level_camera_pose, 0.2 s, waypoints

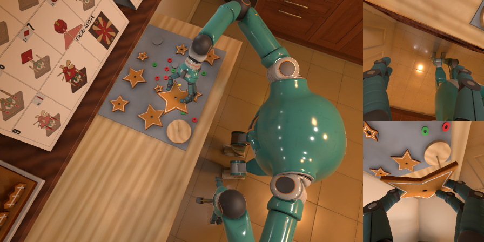R -3 829 385, -37 81 -46, 75 -4 -66, 73, tips 0 -50 145, 12 48 144, -12 32 143. L 140 828 -37, -1 100 -1, 10 1 100, 126, tips 0 75 145, 12 -74 147, -12 -74 147. Base. Camera 1058, 2 95 31, 100 -2 0
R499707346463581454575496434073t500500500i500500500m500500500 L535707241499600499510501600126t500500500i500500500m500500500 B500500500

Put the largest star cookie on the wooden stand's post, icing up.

R502703334471581448585496447058t500512500i500482498
